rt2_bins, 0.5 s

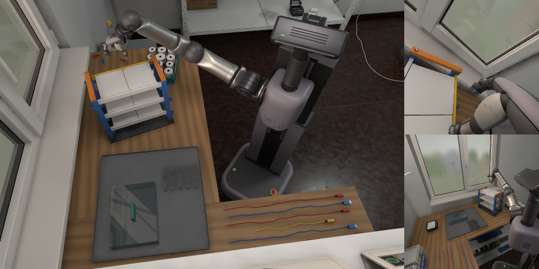R 333 -653 409, 0 0 -100, 32 -95 0, 66, tips 13 0 105, 20 79 105, 5 79 106, -8 34 56. Base. Camera 890 140 1207, -45 -30 -84, -56 83 0

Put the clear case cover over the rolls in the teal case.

0 128 128 128 128 128 128 43 128 128 128 128 128 128 128 128 128 128 128 128 138 117 168
